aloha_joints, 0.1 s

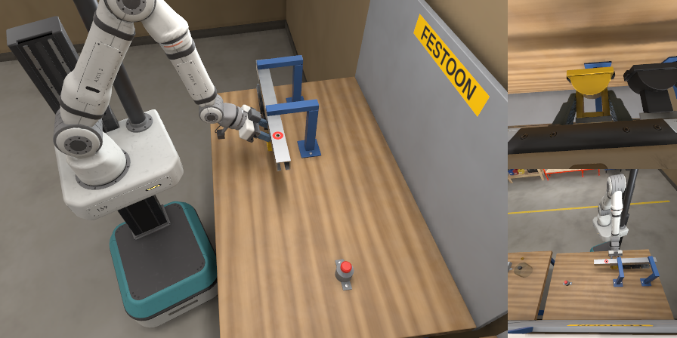R joints -80 32 136 13 -41 -4, 182 521 920, 27 75 -60, -94 34 -1, 50. Torso joints 520. Base. Camera 871 165 1714, -58 23 -78, 45 89 -6
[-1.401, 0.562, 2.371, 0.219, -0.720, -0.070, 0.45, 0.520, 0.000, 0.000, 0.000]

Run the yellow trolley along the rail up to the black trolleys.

[-1.430, 0.565, 2.366, 0.244, -0.722, -0.062, 0.35, 0.520, 0.000, 0.000, 0.000]
